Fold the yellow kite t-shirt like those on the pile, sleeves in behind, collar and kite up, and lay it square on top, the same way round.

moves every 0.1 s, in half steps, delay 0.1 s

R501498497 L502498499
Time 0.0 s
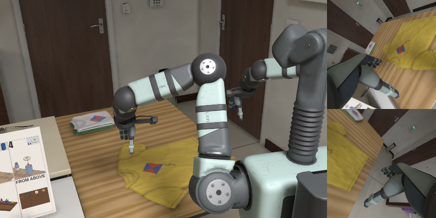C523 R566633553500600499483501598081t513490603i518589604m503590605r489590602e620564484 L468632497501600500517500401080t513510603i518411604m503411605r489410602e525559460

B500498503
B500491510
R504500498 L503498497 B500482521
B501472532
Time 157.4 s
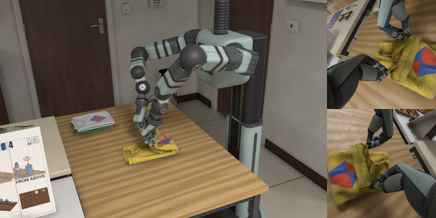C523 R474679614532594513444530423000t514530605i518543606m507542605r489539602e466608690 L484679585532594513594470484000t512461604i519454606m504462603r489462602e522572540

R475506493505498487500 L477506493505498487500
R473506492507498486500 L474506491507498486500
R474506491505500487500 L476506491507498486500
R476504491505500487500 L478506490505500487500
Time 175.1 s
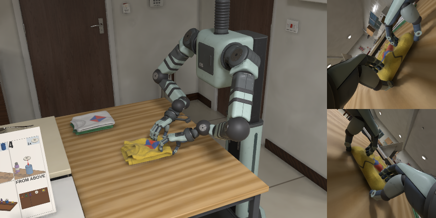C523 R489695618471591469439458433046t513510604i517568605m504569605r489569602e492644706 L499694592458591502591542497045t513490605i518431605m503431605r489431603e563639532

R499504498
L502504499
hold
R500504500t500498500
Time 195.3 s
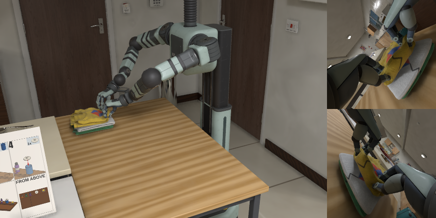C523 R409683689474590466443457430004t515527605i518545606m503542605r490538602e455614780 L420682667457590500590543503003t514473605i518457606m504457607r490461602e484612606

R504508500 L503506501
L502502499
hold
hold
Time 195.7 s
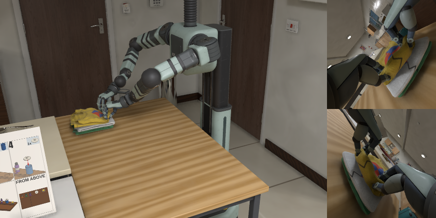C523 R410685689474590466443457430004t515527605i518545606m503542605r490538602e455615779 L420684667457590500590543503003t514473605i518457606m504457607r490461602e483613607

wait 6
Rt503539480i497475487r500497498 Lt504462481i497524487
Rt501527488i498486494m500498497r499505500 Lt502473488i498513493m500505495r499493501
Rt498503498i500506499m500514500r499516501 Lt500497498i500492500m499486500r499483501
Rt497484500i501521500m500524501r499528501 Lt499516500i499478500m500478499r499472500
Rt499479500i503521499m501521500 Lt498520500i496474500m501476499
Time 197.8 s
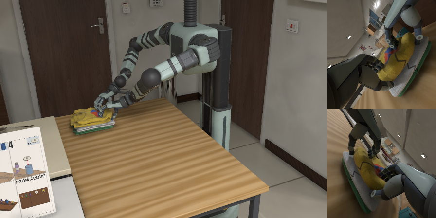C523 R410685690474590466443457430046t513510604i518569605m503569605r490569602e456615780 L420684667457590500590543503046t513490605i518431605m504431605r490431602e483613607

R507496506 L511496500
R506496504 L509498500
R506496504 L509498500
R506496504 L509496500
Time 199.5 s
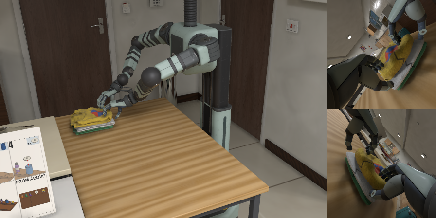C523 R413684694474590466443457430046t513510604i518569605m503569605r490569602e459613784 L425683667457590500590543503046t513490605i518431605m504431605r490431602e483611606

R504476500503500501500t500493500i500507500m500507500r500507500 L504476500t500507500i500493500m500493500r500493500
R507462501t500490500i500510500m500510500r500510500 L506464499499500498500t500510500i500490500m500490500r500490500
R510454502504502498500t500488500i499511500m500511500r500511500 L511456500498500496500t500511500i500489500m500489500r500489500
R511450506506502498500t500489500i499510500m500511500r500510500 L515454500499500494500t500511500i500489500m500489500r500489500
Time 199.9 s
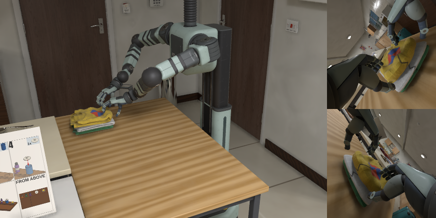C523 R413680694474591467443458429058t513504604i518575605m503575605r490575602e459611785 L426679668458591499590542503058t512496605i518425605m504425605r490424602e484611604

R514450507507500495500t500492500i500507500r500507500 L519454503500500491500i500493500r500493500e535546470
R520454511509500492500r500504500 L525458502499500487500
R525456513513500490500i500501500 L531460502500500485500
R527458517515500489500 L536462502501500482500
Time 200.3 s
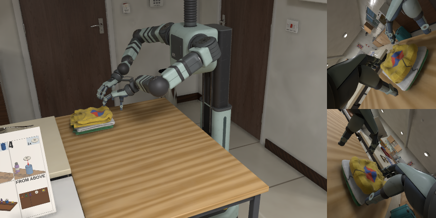C523 R417669696478594473441465427080t513493604i518585605m503585605r490586602e461604789 L430668668465593499593535502079t512507604i518414605m504414605r490414602e491619598

R528462520514500487500 L536462502501500482500
R528464520514500487500 L538464501500500480500
R528464520514498487500 L539466498500500480500
R529464522514500487500 L540470496501500482500e572586621
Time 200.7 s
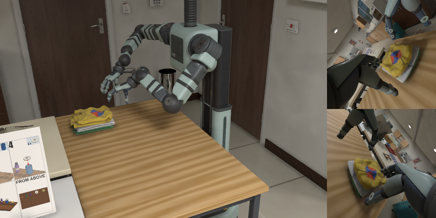C523 R422661700486597482439477424080t513493604i518586605m503585605r490586602e463598792 L437661668477597499597523502080t512507604i518414605m504414605r490414602e506644607

R528468525514502487500 L539470494501500482500e555552607
R526470526515502489500 L541472493499500483500e543532593
R526472524515502489500 L543474492499502483500e531518576
R523476523513502490500 L540476491500502485500e520508552
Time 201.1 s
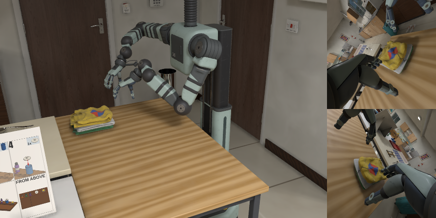C523 R428655706494599492437490423080t513493604i518586605m503586605r490586602e465594794 L445655667490599500599510503080t512507604i518414605m504414605r490414602e519658631

R520482520511504491500 L534482494499502487500e511502530
R515488515509502492500 L526488495498502490500e502500514
R511490510507502495500 L518490496499502494500e499500507
hold
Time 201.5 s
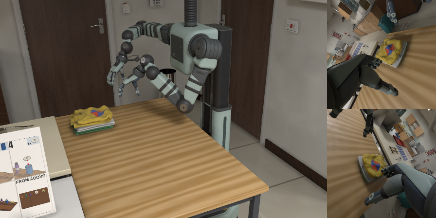C523 R431652710500600499435499424080t513493604i518586605m503586605r490586602e465592794 L452652666499600500600501501080t512507604i518414605m504414605r490414602e522659639

hold
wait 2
Rt514507501i501506498m500503500r500501500
Rt539531497i502518491m500511499r499507498
Rt550556482i503526485m500528493r498517494
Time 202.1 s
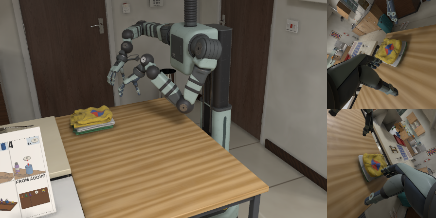C523 R432651711500600500434500425080t515494605i518586605m503586605r490586602e465592793 L452651665499600500600501501080t512507604i518414605m504414605r490414602e522659639

Rt534573466i504528479m500536484r497525489
Rt501570460m501527486r496529481
Rt483547472m501514490
Rm500507494
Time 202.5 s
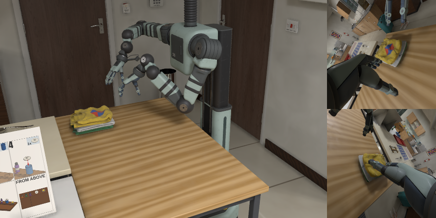C523 R432651711500600500434500425041t566564576i521614588m503621593r487611592e465592793 L452651665499600500600501501080t512507604i518414605m504414605r490414602e522659639

Rt490507498i501504495m500505495
R504498498500498500500t495502499i501503496r500501499
R500502496498494501500t498501499
R494508492495488504500
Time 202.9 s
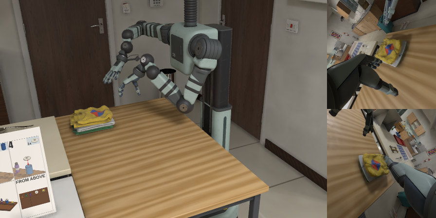C523 R432651711500600500435500424024t547587563i522618585m504628586r485622582e465592794 L452651665499600500600501501080t512507604i518414605m504414605r490414602e522659639

R487516486493480505500
R484522483490474507500
R482526479488472507500
R483524481489472509500
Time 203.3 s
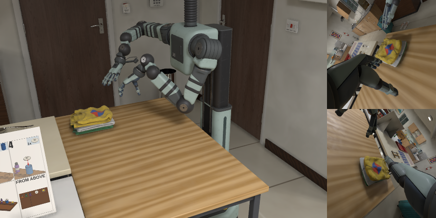C523 R429654709498600496443496418023t547587562i522618585m504629586r485622582e466593794 L452651665499600500600501501080t512507604i518414605m504414605r490414602e522659639

R484524479491472508500
R486526478488472507500
R485528476487472506500
R486528478488472503500
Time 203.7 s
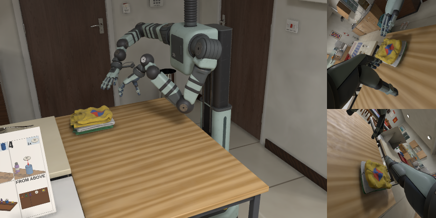C523 R425660704494599486464485408024t547587562i522618585m504629586r485622582e464595793 L452651665499600500600501501080t512507604i518414605m504414605r490414602e522659639

R487530475488472503500
R487530475486472504500
R489530474486470504500e475530472
R490530476488472503500
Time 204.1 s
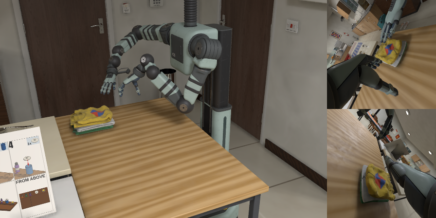C523 R422667699496597476483476404024t547587562i522618585m504629586r485622582e459599788 L452651665499600500600501501080t512507604i518414605m504414605r490414602e522659639

R491532474487472501500
R490532472487472501500
R492532471487472499500
R492534471488472498500
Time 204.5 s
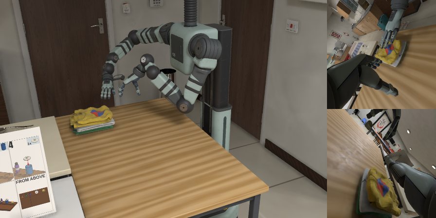C523 R419673693501594467504467406024t547587562i523618584m504629586r485622582e453605781 L452651665499600500600501501080t512507604i518414605m504414605r490414602e522659639

R491534469488472498500
R493534468488472498500
R494530470488476498500
R496526476490480498500
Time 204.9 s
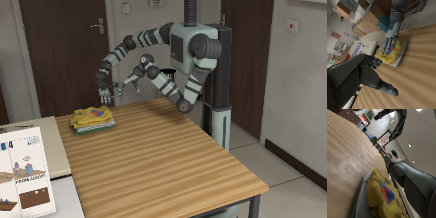C523 R417681687510591459522458412024t547587562i523618584m504629586r485622582e446610769 L452651665499600500600501501080t512507604i518414605m504414605r490414602e522659639

R499520483493486499500
R501512487496490500500
R501506493
R501500497500498500500i500502497
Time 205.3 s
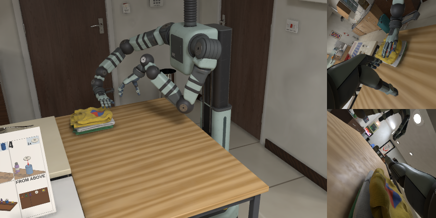C523 R416685682516588456531453417024t547587562i523618584m504629586r485622582e442614759 L452651665499600500600501501080t512507604i518414605m504414605r490414602e522659639

Ri500503497
hold
hold
R503502497i500502498
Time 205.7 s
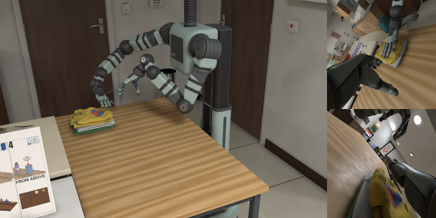C523 R416686682517588456532453418025t547587562i523620582m504629586r485622582e442614758 L452651665499600500600501501080t512507604i518414605m504414605r490414602e522659639

R504506494
R505514491
R504516489
R503518492
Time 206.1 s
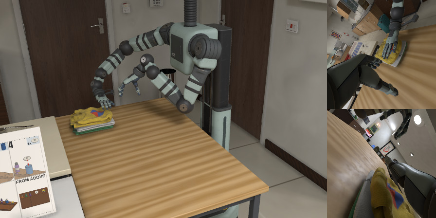C523 R416687682517588456532453418025t547587562i523621581m504629586r485622582e442615757 L452651665499600500600501501080t512507604i518414605m504414605r490414602e522659639

R503520492
R505520496
R505520496
R504520498
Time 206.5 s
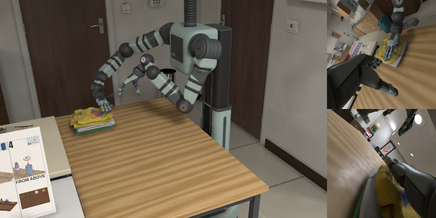C523 R417692680517588456531453418025t547587562i523621581m504629586r485622582e442618754 L452651665499600500600501501080t512507604i518414605m504414605r490414602e522659639

R504520500
R506520499
R506520499
R507518501
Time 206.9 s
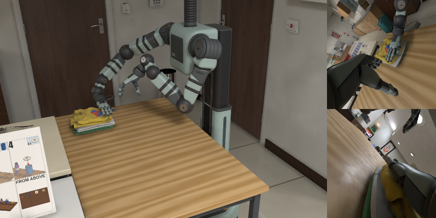C523 R417696680517588456531453418025t547587562i523621581m504629586r485622582e442620752 L452651665499600500600501501080t512507604i518414605m504414605r490414602e522659639

R507514501
R507510501
R506506499
hold
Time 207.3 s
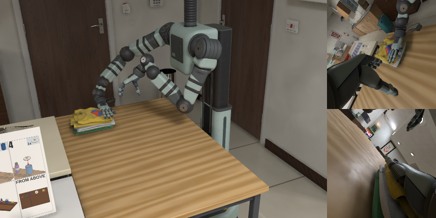C523 R418700680517588456531453418025t547587562i523621581m504629586r485622582e443622751 L452651665499600500600501501080t512507604i518414605m504414605r490414602e522659639

hold
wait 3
R502500499
R502502499
R502504499
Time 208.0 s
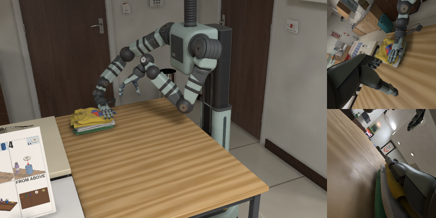C523 R418700680517588456531453418025t547587562i523621581m504629585r485622582e443622751 L452651665499600500600501501080t512507604i518414605m504414605r490414602e522659639

hold
hold
R504502498
hold
R503502501
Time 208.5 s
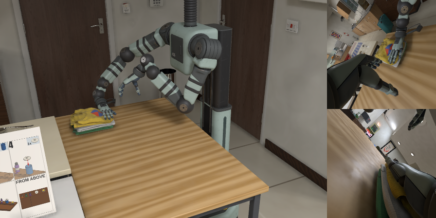C523 R418701680517588456531453418025t547587562i523621581m504629585r485622582e443623750 L452651665499600500600501501080t512507604i518414605m504414605r490414602e522659639

R503502501
hold
R502502499
R502502499
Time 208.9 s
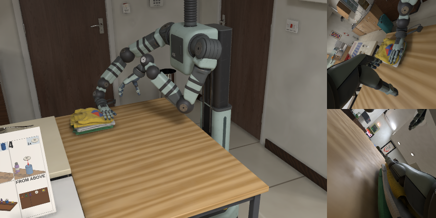C523 R418702680517588456531453418025t547587562i523621581m504629585r485622582e443623750 L452651665499600500600501501080t512507604i518414605m504414605r490414602e522659639

Ri500501498
hold
Rm500499501
hold
Ri500501497
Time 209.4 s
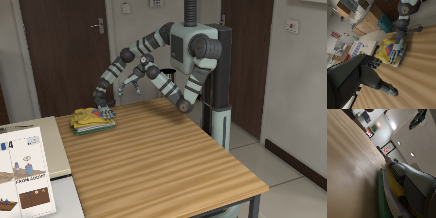C523 R418702680517588456531453418025t547587562i522621582m504629586r485622582e443624749 L452651665499600500600501501080t512507604i518414605m504414605r490414602e522659639

Ri500501497
Ri500501496
Ri501502495
R502496499i501502495
R502490499t499500500i500500501
R502480499i499497504
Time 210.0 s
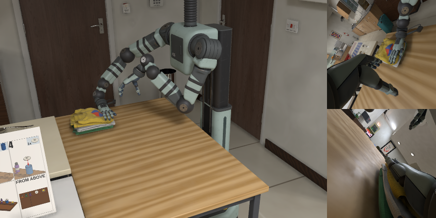C523 R418702680517588456531453418025t547587562i523622579m504629585r485622582e443623749 L452651665499600500600501501080t512507604i518414605m504414605r490414602e522659639

R504470498i499497505
R504462498i500499502
R502460499
R502460499m500501500
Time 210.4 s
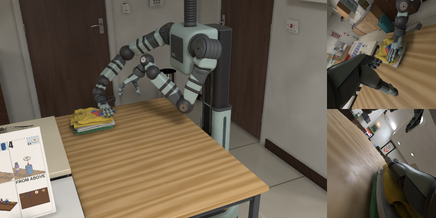C523 R418697680517588456531453418025t545587562i522620581m504628586r485622582e443620753 L452651665499600500600501501080t512507604i518414605m504414605r490414602e522659639

R504462500
R504460500
R503460503
R506462504
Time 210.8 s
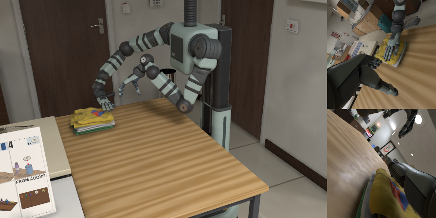C523 R418689680517588456531453418025t546587562i523621581m504629586r485622582e442615757 L452651665499600500600501501080t512507604i518414605m504414605r490414602e522659639

R507468506
R506474504
R505482502
R503488501
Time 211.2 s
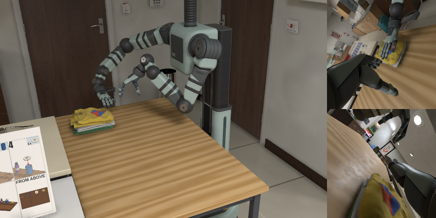C523 R419682681517588456531453418025t546587562i523621581m504629586r485622582e442611761 L452651665499600500600501501080t512507604i518414605m504414605r490414602e522659639

R503492501
hold
hold
R498500496502502499500
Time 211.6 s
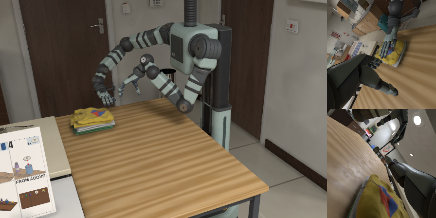C523 R419681682517588456531453418025t546587562i523621581m504629586r485622582e443610762 L452651665499600500600501501080t512507604i518414605m504414605r490414602e522659639

R491500493502506499500
R482498488500508500500
R477500488500508500500
R475500487501510502500
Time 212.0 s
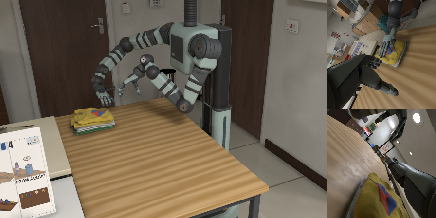C523 R417681681516588456528453416025t546587562i523621581m504629586r485622582e442611761 L452651665499600500600501501080t512507604i518414605m504414605r490414602e522659639

R474500485501510502500
R474502485500510500500
R475504487500510500500
R475504487500510500500
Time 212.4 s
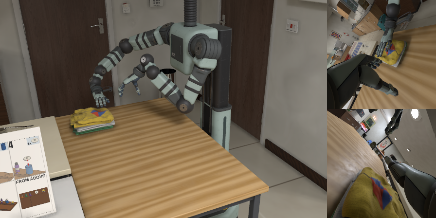C523 R411682678512588455523453415025t546587562i523621581m504629586r485622582e441612758 L452651665499600500600501501080t512507604i518414605m504414605r490414602e522659639

R473504488501510502500
R475508487501510502500
R477510486500508500500
R480514489500508500500
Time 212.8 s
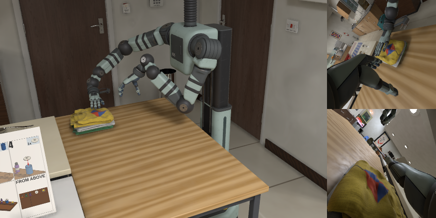C523 R405683676509589455517454413025t546587562i523621581m504629586r485622582e441614755 L452651665499600500600501501080t512507604i518414605m504414605r490414602e522659639

R481518491500506500500
R483522492500506500500
R488524492
R493526494501504502500
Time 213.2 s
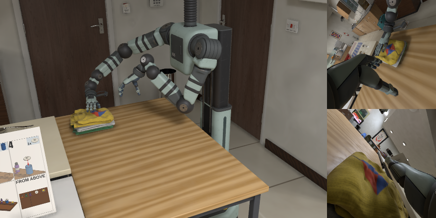C523 R400687674507588454512453412025t546587562i523621581m504629586r485622582e440617749 L452651665499600500600501501080t512507604i518414605m504414605r490414602e522659639

R496528495
R499530498
R501530497
R499530498
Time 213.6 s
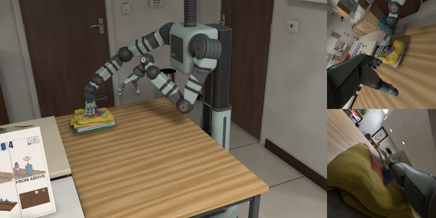C523 R398693673506589454511454412025t546587562i523621581m504629586r485622582e441621744 L452651665499600500600501501080t512507604i518414605m504414605r490414602e522659639

R502530499
R502526499
R504520498
R504516498
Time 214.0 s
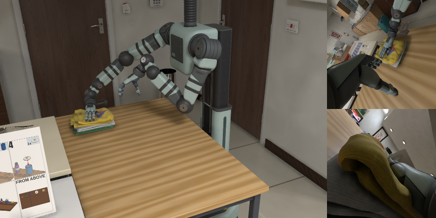C523 R398699673506589454511454412025t546587562i523621581m504629586r485622582e443626737 L452651665499600500600501501080t512507604i518414605m504414605r490414602e522659639

R504510500t500501500
R504506500500500500500
Rt501500500m500499500
Rt501499501i500499500m500499499
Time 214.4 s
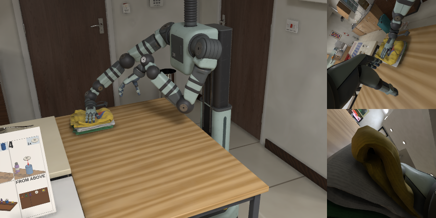C523 R398702673506588454511453412025t546588562i523621581m504629585r485622581e444628734 L452651665499600500600501501080t512507604i518414605m504414605r490414602e522659639

hold
Rt501499501
Rm500499501r500499501
Ri500500501m500499503
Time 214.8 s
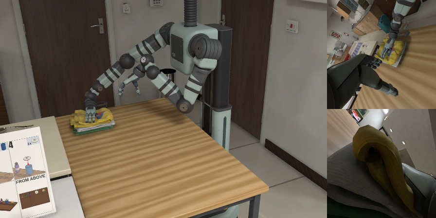C523 R398702673506588454511453412025t546587562i523620581m504629584r485622581e444628733 L452651665499600500600501501080t512507604i518414605m504414605r490414602e522659639

hold
Rm500500501
R504490500
R504476500
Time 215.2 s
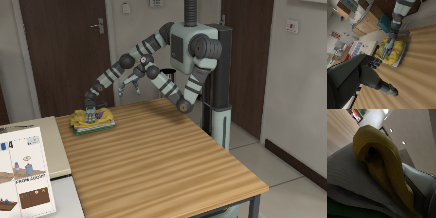C523 R398702673506588454511453412025t546587562i523621581m504628586r485622582e444628733 L452651665499600500600501501080t512507604i518414605m504414605r490414602e522659639

R504458500m500500499
R504444500
R507438501
R509438505m500501500e494470546
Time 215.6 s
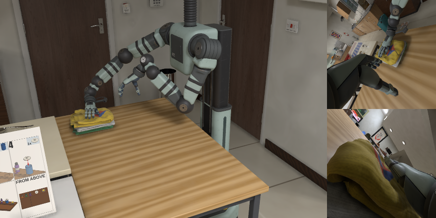C523 R398693673506589454511453412025t547587563i523620582m504628586r485621582e441623742 L452651665499600500600501501080t512507604i518414605m504414605r490414602e522659639

R513440510502502499500
R517444519504506500500
R522448525504510500500
R526454530506512499500m500501499
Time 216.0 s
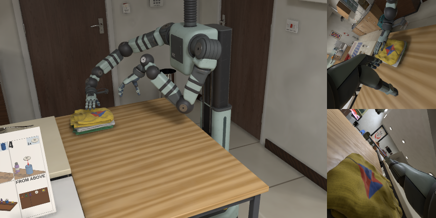C523 R400682676504590456509455411025t547587563i523620582m504629585r485621582e441616754 L452651665499600500600501501080t512507604i518414605m504414605r490414602e522659639

R530458533509514500500
R530460533509514500500
R530462535509514500500
R531464537508514499500
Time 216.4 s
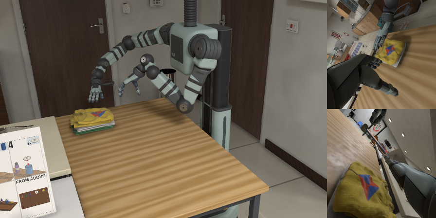C523 R406674683500592461500461408026t547587563i523620582m504630584r485621582e445609769 L452651666499600500600501501080t512507604i518414605m504414605r490414602e522659639

R532466538508516499500
R532468538508516499500
R533468540508516499500
R535470539508518499500
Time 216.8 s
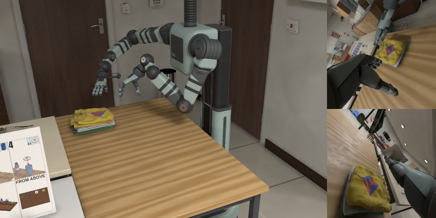C523 R411668690497594466491466406026t547587563i523620582m504630584r485621582e452604780 L452651665499600500600501501080t512507604i518414605m504414605r490414602e522659639

R535474539508518499500
R535476541510518498500
R535478541510518498500
R535482541510518498500
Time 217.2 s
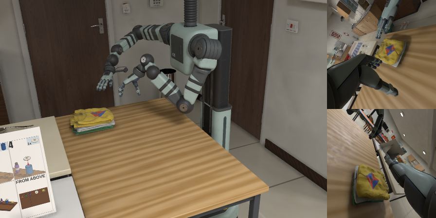C523 R418662700493596474476473407026t547587563i523620582m504630584r485621582e460598789 L452651665499600500600501501080t512507604i518414605m504414605r490414602e522659639

R532486538507518497500
R527488532506516498500
R521492524506510498500
R515496515504506498500
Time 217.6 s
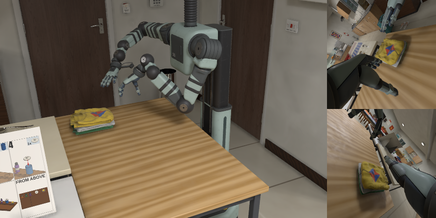C523 R424659707492597479466478409026t547587563i523620582m504630584r485621582e469594796 L452651665499600500600501501080t512507604i518414605m504414605r490414602e522659639

R508496508502504499500
hold
hold
hold
